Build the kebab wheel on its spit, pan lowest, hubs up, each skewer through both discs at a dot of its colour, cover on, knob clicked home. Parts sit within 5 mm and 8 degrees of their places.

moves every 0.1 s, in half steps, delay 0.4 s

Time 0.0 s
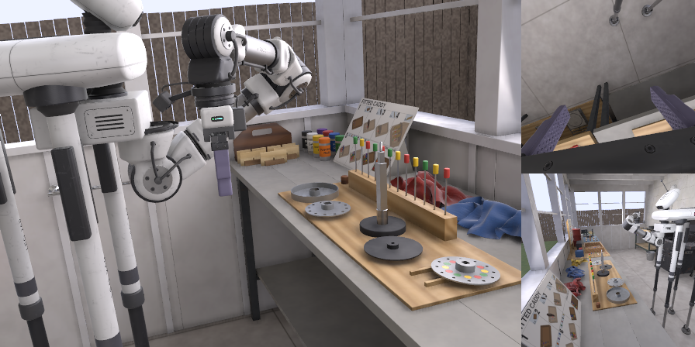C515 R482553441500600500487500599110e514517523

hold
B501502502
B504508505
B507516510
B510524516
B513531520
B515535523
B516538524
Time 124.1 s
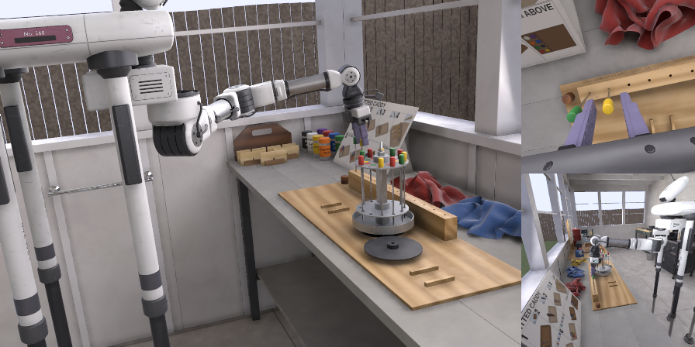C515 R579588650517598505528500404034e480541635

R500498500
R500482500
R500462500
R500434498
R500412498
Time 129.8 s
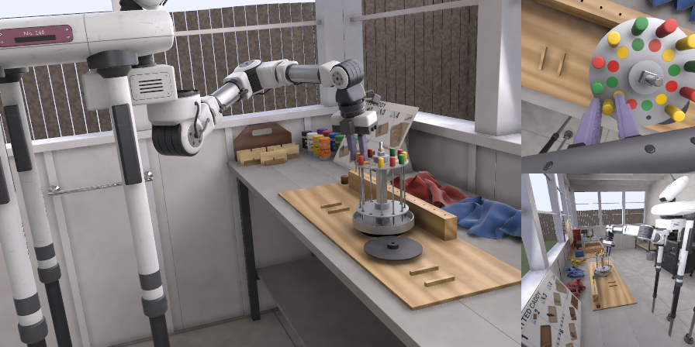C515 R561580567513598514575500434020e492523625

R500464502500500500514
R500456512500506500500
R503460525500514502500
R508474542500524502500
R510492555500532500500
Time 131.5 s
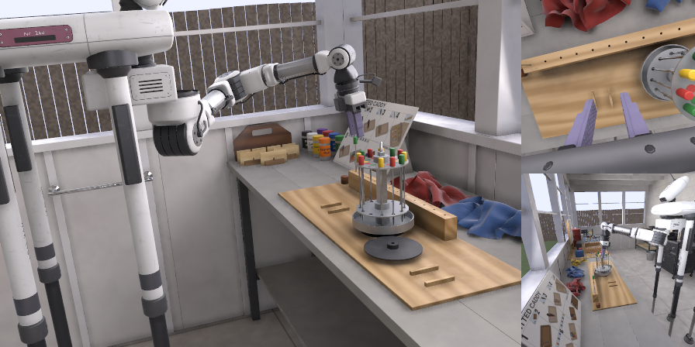C515 R567571608516599504529500404034e475531636

R517508603
R518508601
R516508597
R514508588
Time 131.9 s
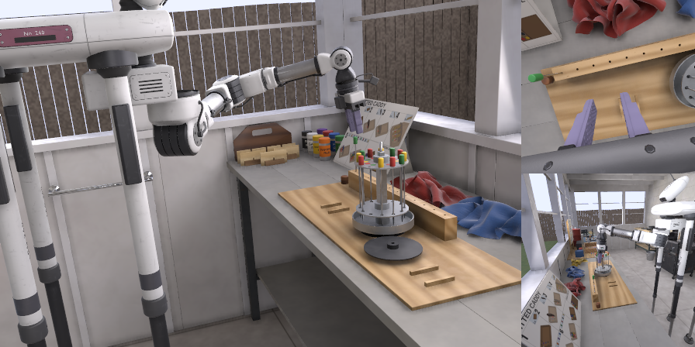C515 R571573634517598505528500404034e473534637

R510506567
R506502544
R505500519
hold
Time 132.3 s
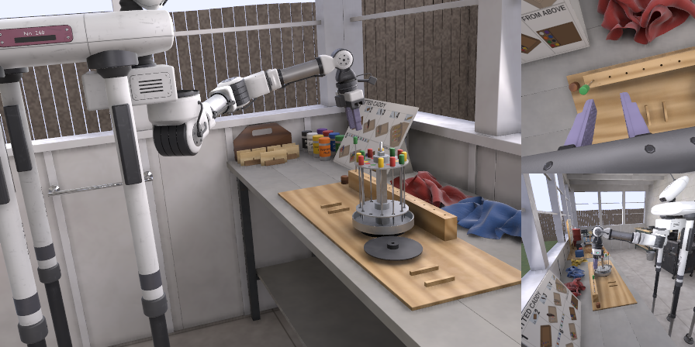C515 R574575653517598505528500404034e476535636

hold
R500500500
R500502500
R500516502
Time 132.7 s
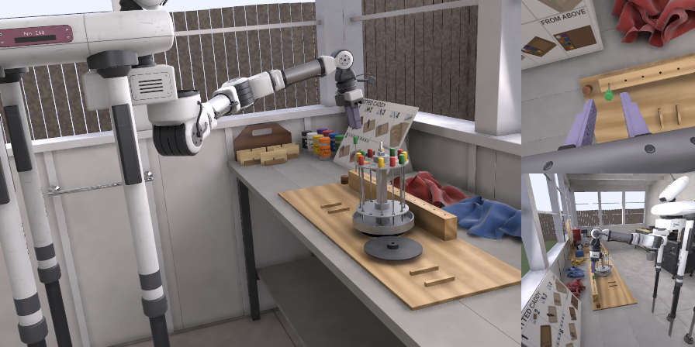C515 R575576661517598505528500404034e480536635

R500532502
R500542502
R500544500
R500540500
R500532500
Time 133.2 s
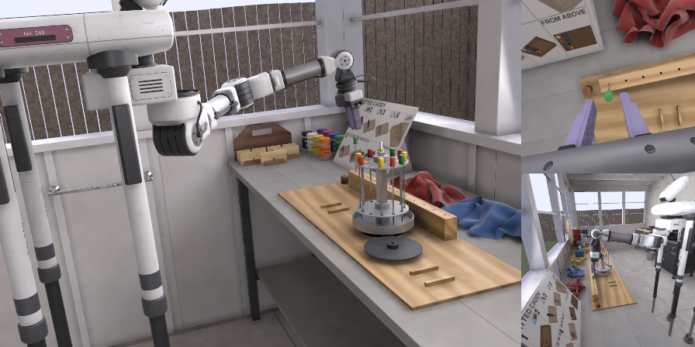C515 R575578661517598505529500404034e479537635

R500518500
hold
hold
R500500500500500500474
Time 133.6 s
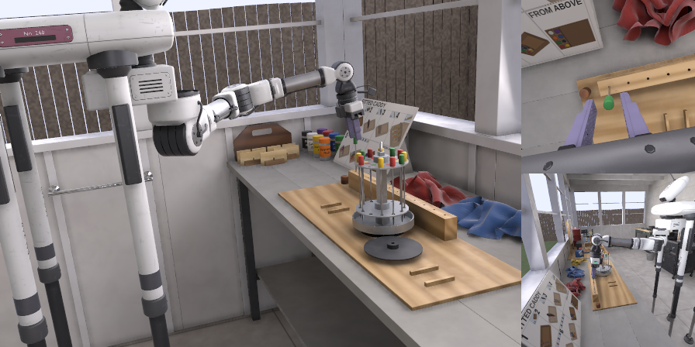C515 R575586661517598505529500404034e478541636

R500500500
hold
hold
hold
hold
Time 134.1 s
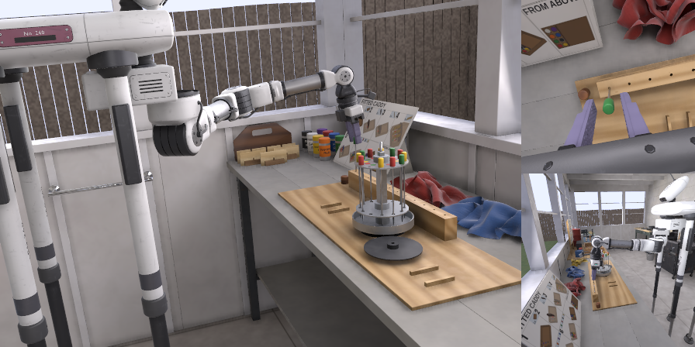C515 R575588661517598505529500404034e478542636

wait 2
R500490500
R500474500
R500450498
R500426498
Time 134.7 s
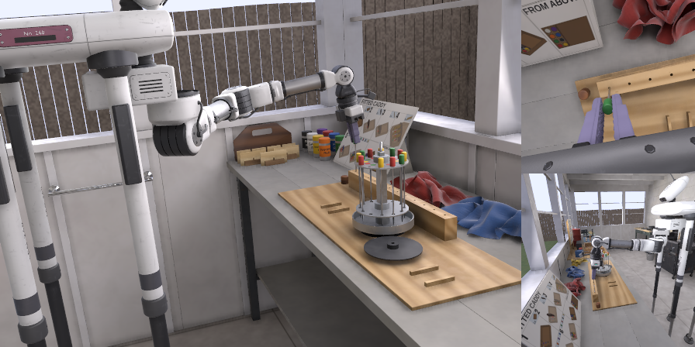C515 R575588661517598505529500404013e478542636

R500408498
R497400493
R495400483500502500500
R492404466500506500500
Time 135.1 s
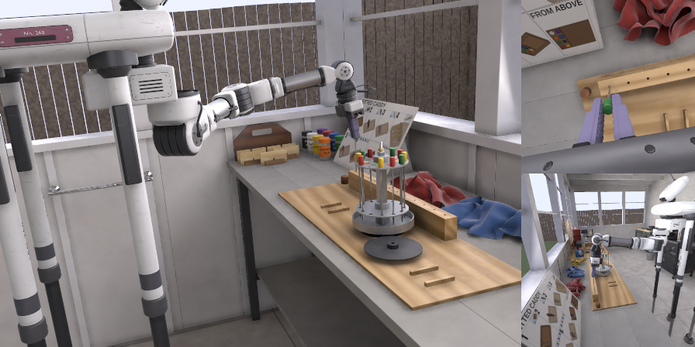C515 R575583661517598505529500404013e479539636

R488414447500510502500
R485426430500512502500
R485438420500512500500
R484448412498512500500
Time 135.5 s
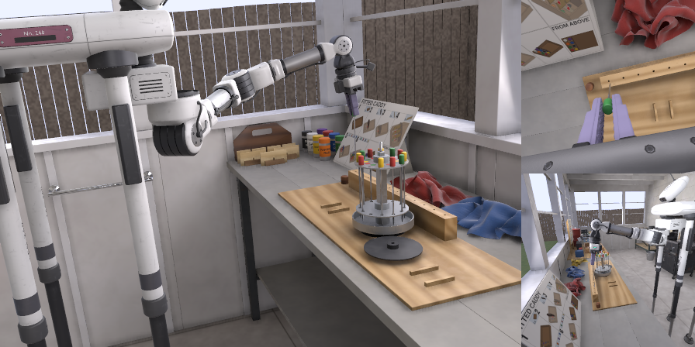C515 R575562659517598505528500404013e481528633

R485456406498514500500e494482497
R486464404500514502500e497488495
R488470400500516502500
R491474399498516500500
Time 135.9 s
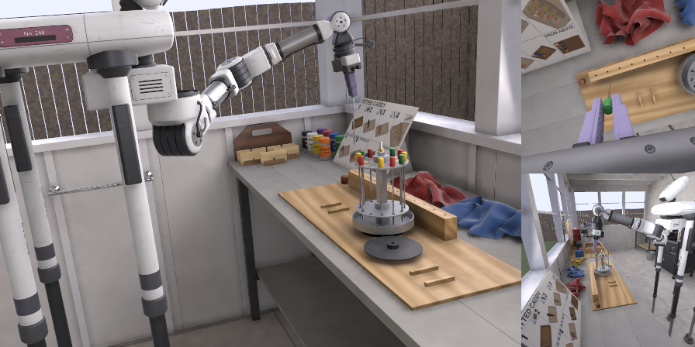C515 R572545645517598504520501402013e478520631

R493478397498516500500
R493482397500516500500
R495486395500516502500
R498488394498514502500
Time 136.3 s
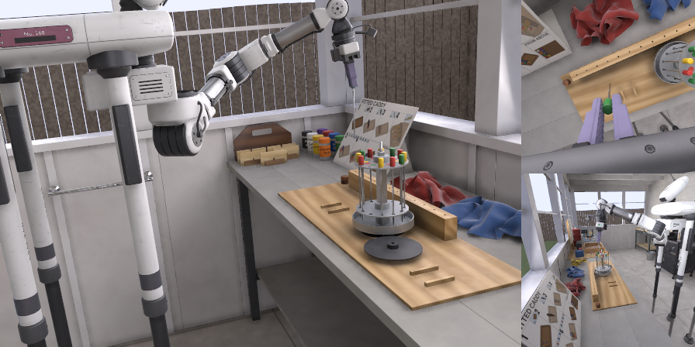C515 R569536624517598503509501400013e477516630

R500490394498514500500
R502492394500516500500
R506494395500516500500
R507494396498516500500
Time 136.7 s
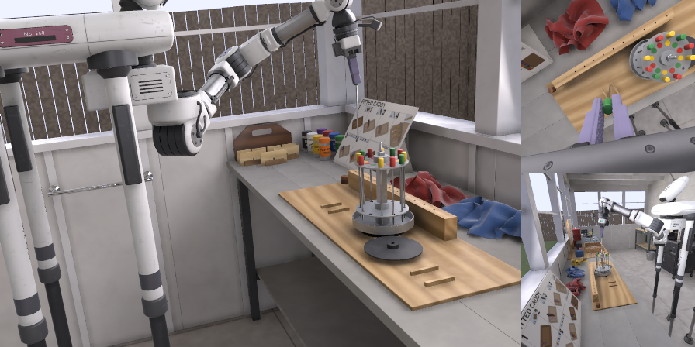C515 R567532601517598500497501400013e480513627

R507496400498516500500
R508498406500514500500
R509498420500512500500
R506498444500508500500
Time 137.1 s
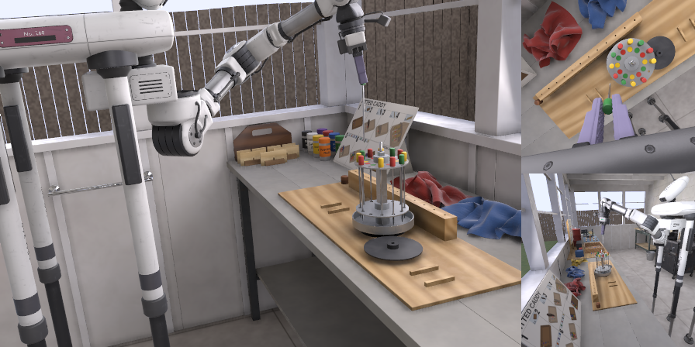C515 R568530578517599498486501401013e487509621

R504500468498504500500
R502500488498502500500
hold
hold
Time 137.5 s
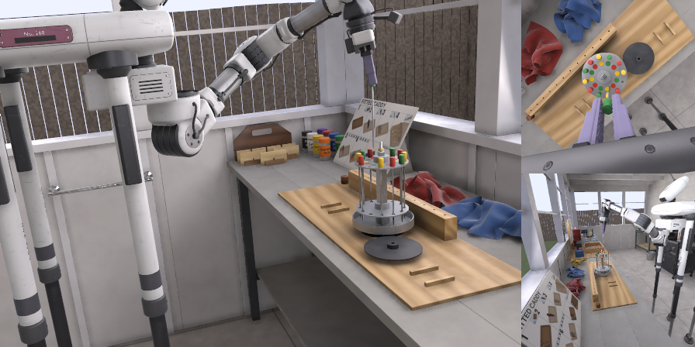C515 R570530558517599496475501403013e496507613

R486506497
R473514493
R473522493498500500500
R480528496498500500500
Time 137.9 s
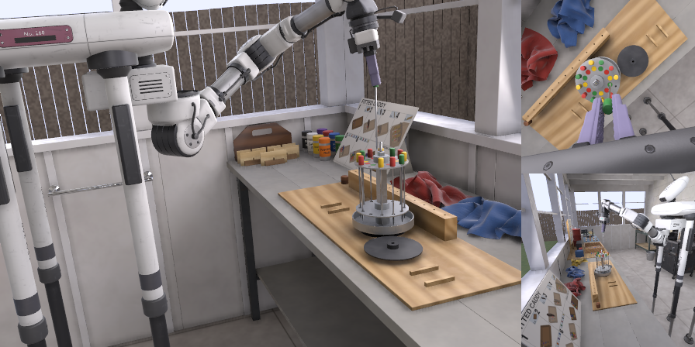C515 R570530554517598495473500404013e498507611

R490534498
R496536499e502522513
R500540500
R500546500
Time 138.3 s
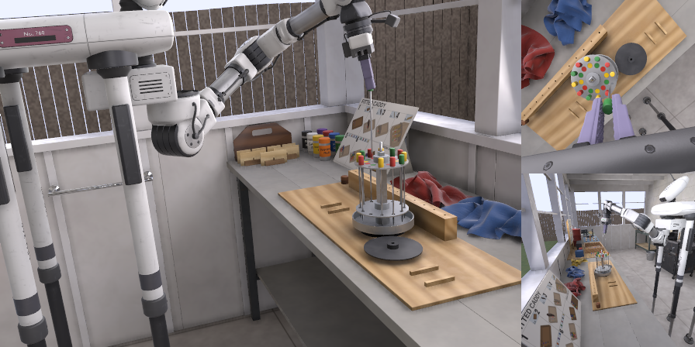C515 R566532553517598495473500404013e496508614

R500560500
R500574500
R500586500
R500590502
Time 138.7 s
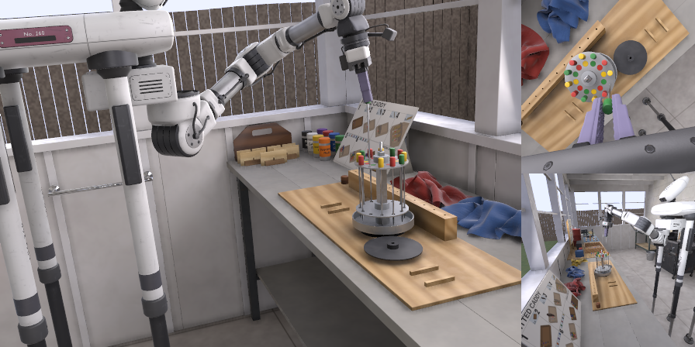C515 R565540552517598494473499404013e495512617

R500588502
R500582500
R500568500
R500552500
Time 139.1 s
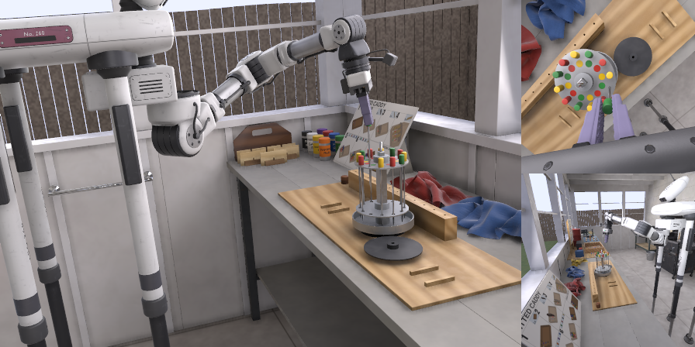C515 R565556552517598495473499404013e495518620

R500536500
R500524500500500500510
R500512500500500500507
hold
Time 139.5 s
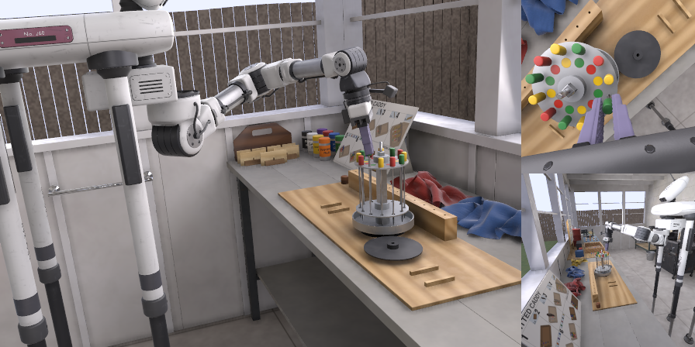C515 R565574552517598494473499404013e496526623

hold
R500500500
hold
hold
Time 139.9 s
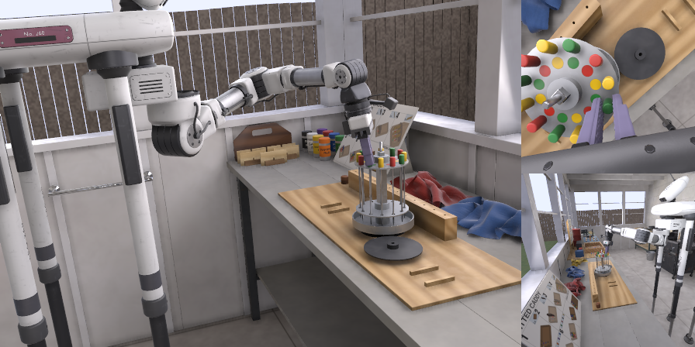C515 R565580552517598494473499404023e496529624

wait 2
R500480500
R497462495500498500530
R479458472500494500500
R462470444500486500500
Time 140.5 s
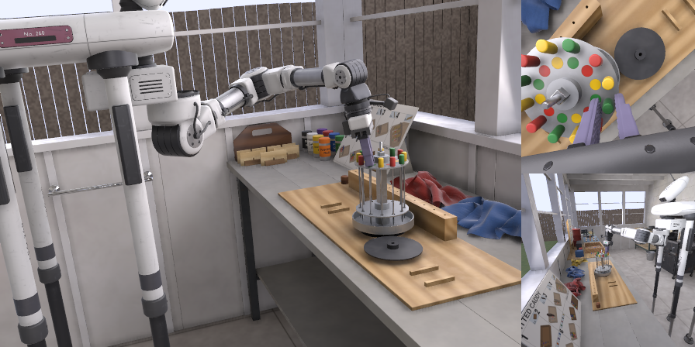C515 R565580552517598494473499404020e496529624

R467504425500476500500e533480466
R482540421502468500500e549494456
R500564433500464502500
R516574448500464500500
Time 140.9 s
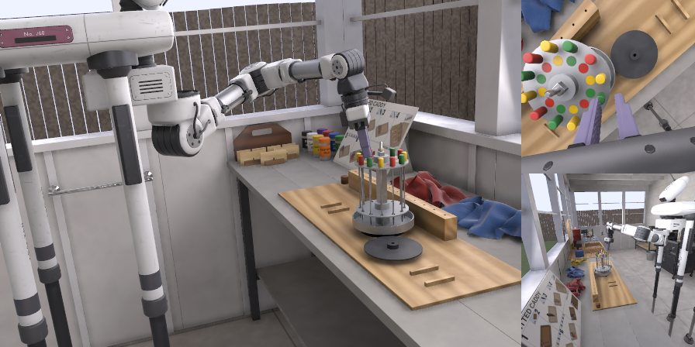C515 R562573548517598495477499403026e496525622

R528580460500464500500
R535586468500464500500
R539588475500470500500
R538584481500478500500
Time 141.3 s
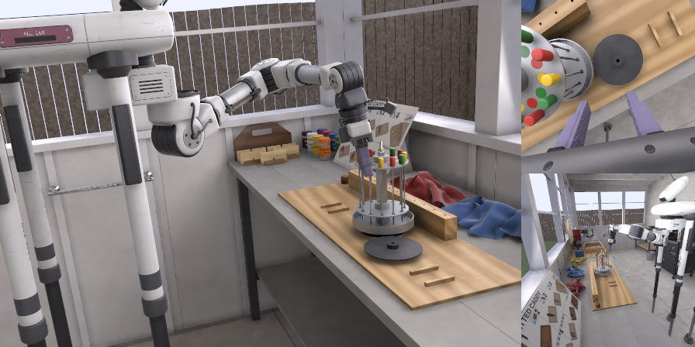C515 R559582533517598500501500400050e505523614

R527566487500488500500
R516544493
R508522500
hold
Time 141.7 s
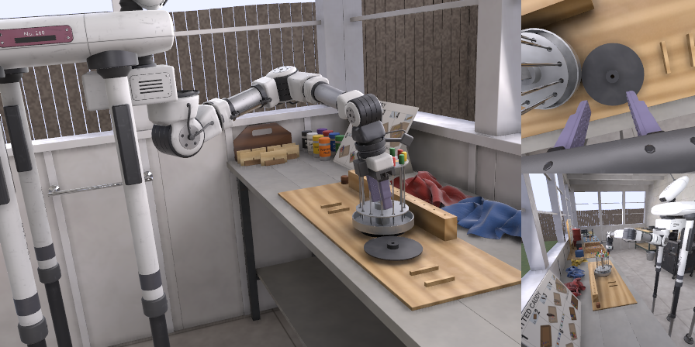C515 R567601526517599505525501403050e516529604

R500500500
hold
R500502500
R504514501
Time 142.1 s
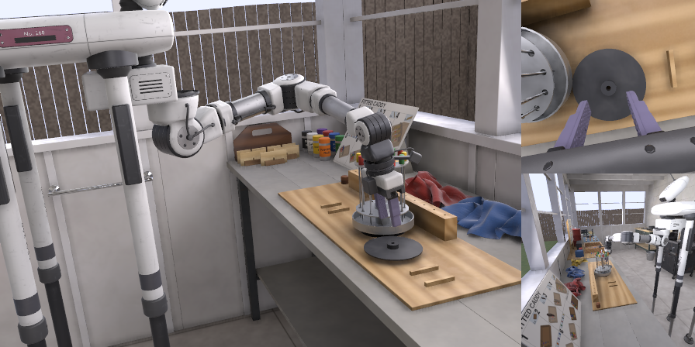C515 R570609525516599506528501404050e519534600

R506528503
R506542503500500502500
R506550503
R506548501
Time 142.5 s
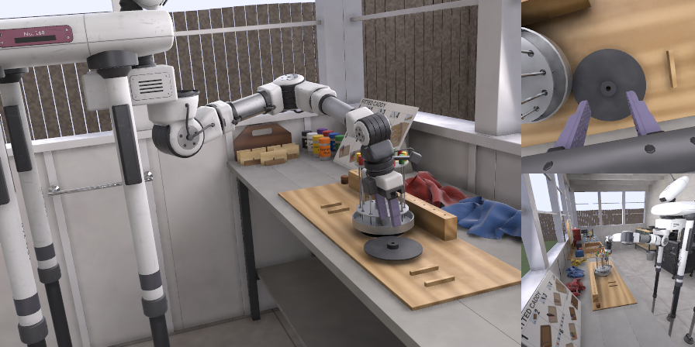C515 R570610525517598505528500404050e519534600

R504540501
R502532500
R500528500
R500516500
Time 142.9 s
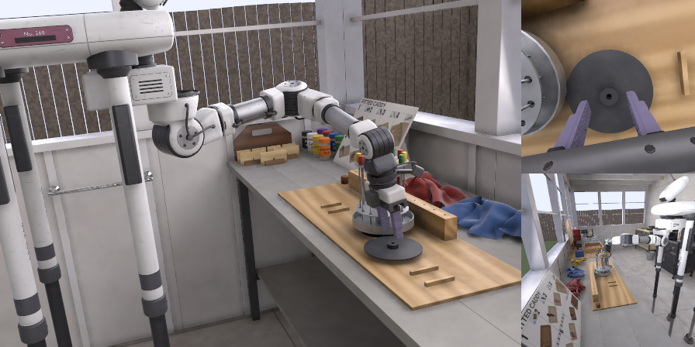C515 R572619526516599505528501404050e521539600

hold
hold
R500500500500500500468
hold
